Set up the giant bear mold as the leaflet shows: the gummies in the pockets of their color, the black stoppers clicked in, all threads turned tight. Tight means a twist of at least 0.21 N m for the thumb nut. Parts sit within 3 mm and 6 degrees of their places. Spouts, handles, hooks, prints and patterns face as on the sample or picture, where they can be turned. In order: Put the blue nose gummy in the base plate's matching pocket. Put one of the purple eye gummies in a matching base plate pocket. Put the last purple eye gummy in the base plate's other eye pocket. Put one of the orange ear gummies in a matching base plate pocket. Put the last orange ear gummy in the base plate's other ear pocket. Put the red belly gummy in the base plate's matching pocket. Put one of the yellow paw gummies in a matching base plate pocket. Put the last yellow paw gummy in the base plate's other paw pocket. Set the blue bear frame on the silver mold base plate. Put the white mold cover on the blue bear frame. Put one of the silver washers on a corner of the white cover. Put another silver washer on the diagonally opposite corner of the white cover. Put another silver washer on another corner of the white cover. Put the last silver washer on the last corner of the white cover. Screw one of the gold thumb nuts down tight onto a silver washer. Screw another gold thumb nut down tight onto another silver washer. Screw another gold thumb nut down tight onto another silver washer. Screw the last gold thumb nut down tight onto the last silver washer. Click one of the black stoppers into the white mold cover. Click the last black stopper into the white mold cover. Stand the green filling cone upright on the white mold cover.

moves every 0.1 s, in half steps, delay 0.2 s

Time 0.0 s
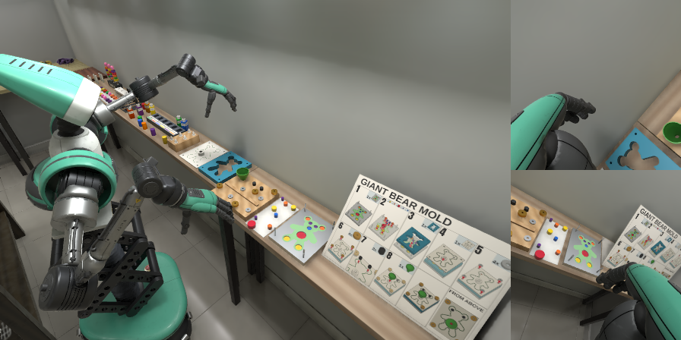C537 R462639379500600500589500545096t515488623i521606624m504606625r487607622l472604602e387649339 L460624513500600500410500456096t515512623i521394624m504394625r487393622l472396602e374611548

hold
R495500509 L487508508
R488500523 L467524520
R481500538 L445542536
R479498543 L427554545
R479498543 L417562550
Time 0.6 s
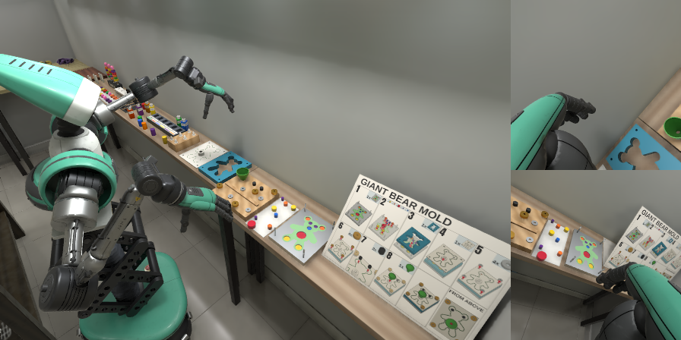C537 R460640383500600500589500545096t515488623i521606624m504606625r487607622l472604602e387649339 L454628516500600500410500456096t515512623i521394624m504394625r487393622l472396602e370615555

R480498540 L416564551
R480498540 L417564550e412538565
R480498540 L417564550
R479498541 L423558545
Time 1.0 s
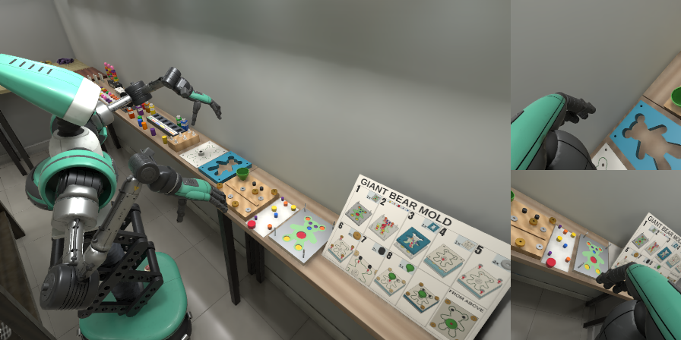C537 R456639392500600500589500545096t515488623i521606624m504606625r487607622l472604602e388649339 L438641526501600500410501456096t515512623i521394624m504394625r487393622l472396602e355624569

R480500540 L436548539
R486500529 L460530524
R494500513 L482514511
hold
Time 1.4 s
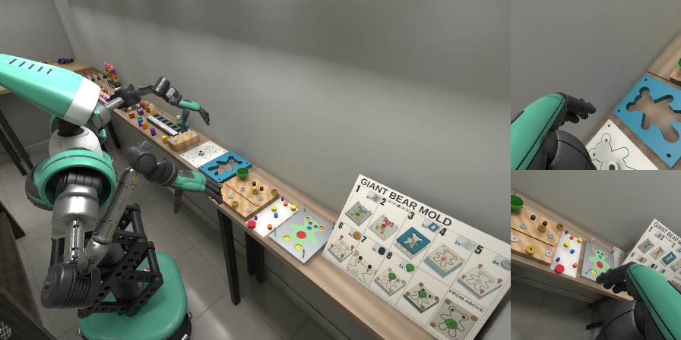C537 R452639399500600500589500545096t515488623i521606624m504606625r487607622l472604602e389647339 L425651534501600500410500456096t515512623i521394624m504394625r487393622l472396602e339630576

hold
hold
L500498500
R497488501e503498503 L500488500e503502497
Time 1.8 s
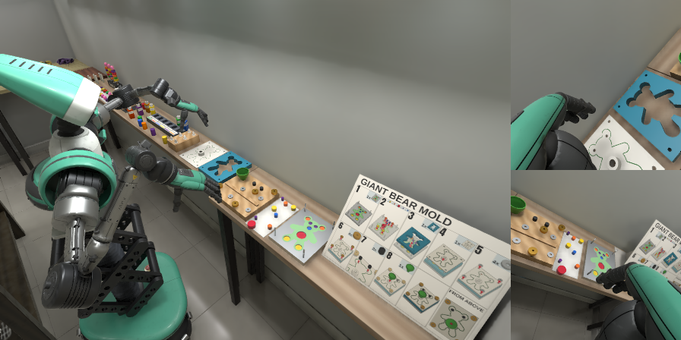C537 R452639400500600500589500545096t515488623i521606624m504606625r487607622l472604602e390647339 L424651534500600500410500456096t515512623i521394624m504394625r487393622l472396602e339630576

R498472499501500498500e509490505 L498472499501500498500e505500493
R498456499e513478506 L498454499e506492489
R498448499e516468508 L496448499e509488486
R498444499e513460506 L498446499e507478486
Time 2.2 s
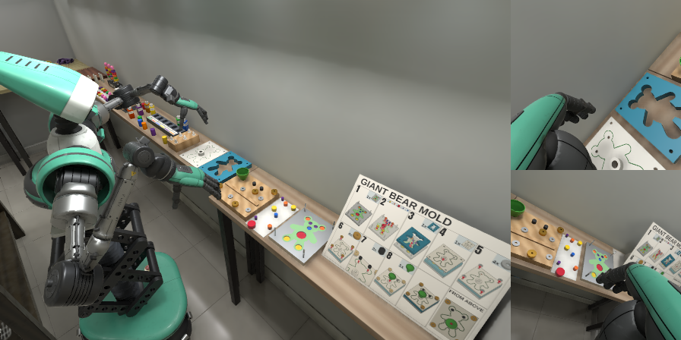C537 R452635400501600500589499545096t515488623i521606624m504606625r487607622l472604602e391645340 L424646534501600500410501456096t515512623i521394624m504394625r487393622l472396602e340629575

R500454500e505460504 L500456500e503474486
R500458500e503462503 L500458500e502472488
R501458503e503462503 L500456500e502472488
R501456503e505462504 L500458500e502472488
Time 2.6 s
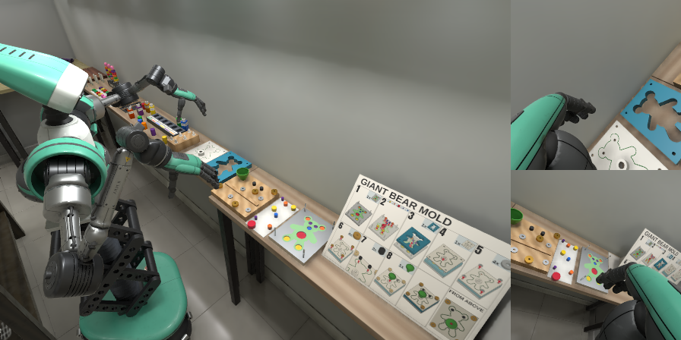C537 R451624399501600500589499545096t515488623i521606624m504606625r487607622l472604602e393637341 L424636534501600500410501456096t515512623i521394624m504394625r487393622l472396602e341624572

R502458501e502464505 L501460503e502474488
R500458500e502464505 L502460501e502474488
R499460502e504466508 L502462501e505476487
R502468501e505474510 L500470500499500502500e503482486
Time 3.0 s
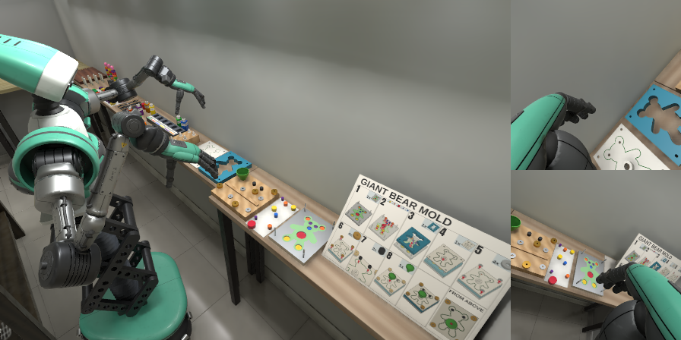C537 R452614400501600500589499545096t515488623i521606624m504606625r487607622l472604602e394629342 L424626534501600500410501456096t515512623i521394624m504394625r487393622l472396602e341619570

R502482501e504490512 L500484500e503494486
R502496501499500502500e505502510 Le503506491
R499502502
hold
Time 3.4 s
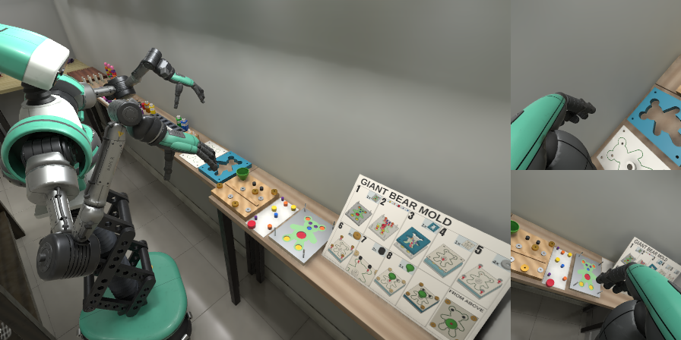C537 R452611400500600500589500545096t515488623i521606624m504606625r487607622l472604602e395626344 L424623534500600499410500456096t515512623i521394624m504394625r487393622l472396602e341617567

hold
hold
hold
B501496500
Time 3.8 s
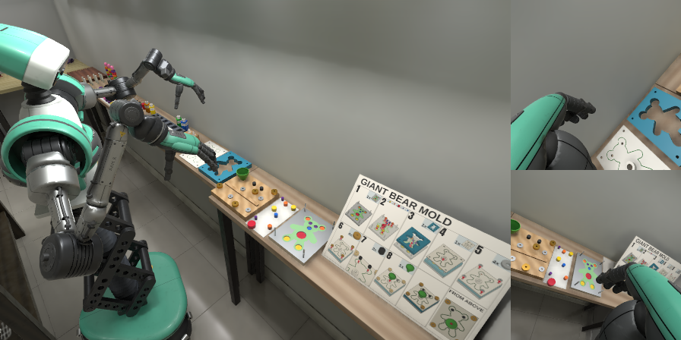C537 R452611400500600500589500545096t515488623i521606624m504606625r487607622l472604602e395626345 L424623534500600499410500456096t515512623i521394624m504394625r487393622l472396602e342618567

B503490501
B505482503
B508474504
B510466504
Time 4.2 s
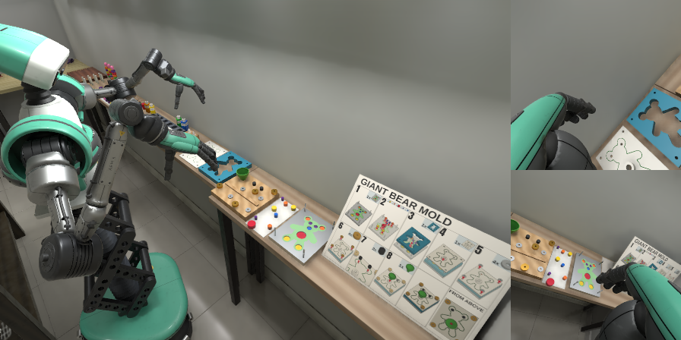C537 R454611398500600499589500545096t515488623i521606624m504606625r487607622l472604602e398626342 L426623533501600499410500456096t515512623i521394624m504394625r487393622l472396602e344618565

B512459504
B514453506
B516448507
B517443508
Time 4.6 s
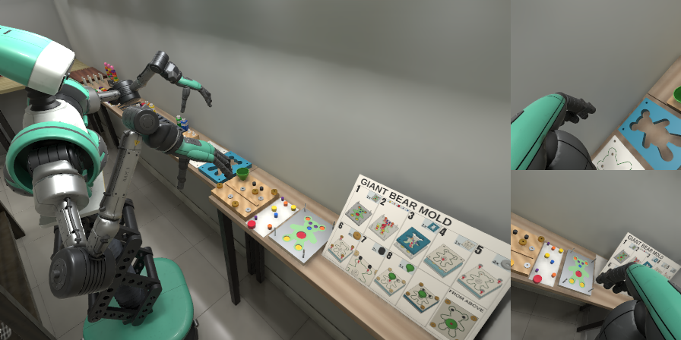C537 R468611386500600500588500547096t515488623i521606624m504606625r487607622l472604602e411626331 L438623520501600499411500454096t515512623i521394624m504394625r487393622l472396602e353618553

B518438507
B520433508
B521430508
B522429509
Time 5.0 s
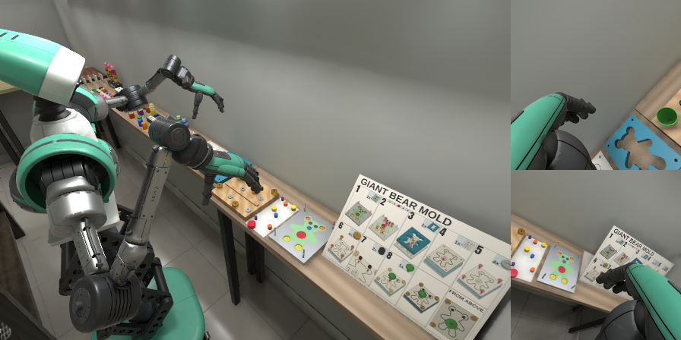C537 R485611372500600500588500548096t515488623i521606624m504606625r487607622l472604602e431626314 L452623505501600499412500453096t515512623i521394624m504394625r487393622l472396602e369618535

B522428509
B522427510
B522426510
B522428509
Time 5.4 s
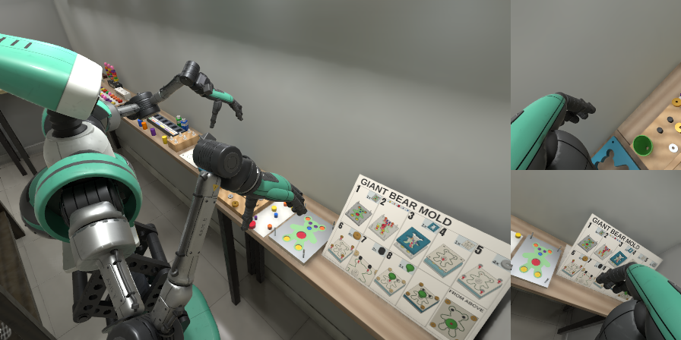C537 R511611351500600500586500551096t515488623i521606624m504606625r487607622l472604602e456626294 L475623483500600499413500450096t515512623i521394624m504394625r487393622l472396602e388618513

B521430508
B520433508
B519436508
B518441508
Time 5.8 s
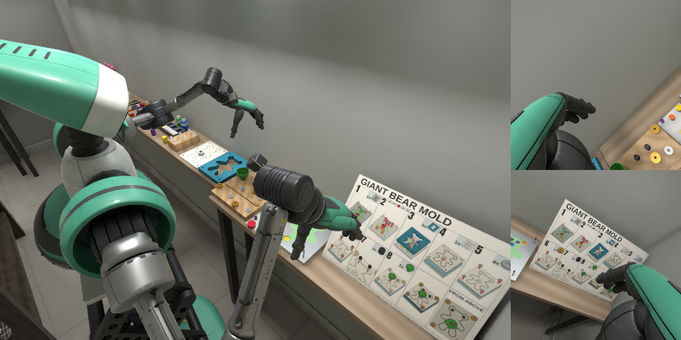C537 R532611335500600500585500553096t515488623i521606624m504606625r487607622l472604602e480626276 L492623467500600500414500448096t515512623i521394624m504394625r487393622l472396602e407618493

B516446507
B514452506
B512458505
B510465504
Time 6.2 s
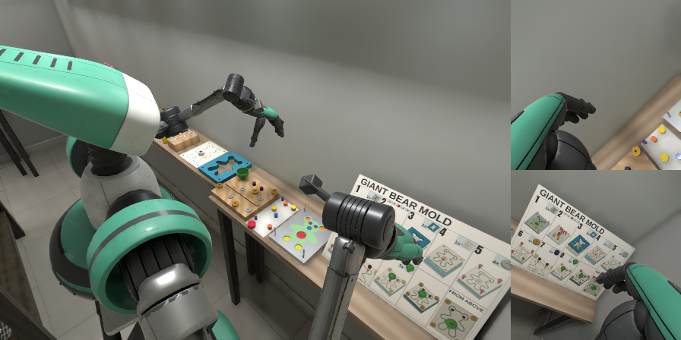C537 R552611321500600500584500554096t515488623i521606624m504606625r487607622l472604602e500626262 L510623452500600500416500446096t515512623i521394624m504394625r487393622l472396602e422618478

B508472504
B506480503
B504487502
hold
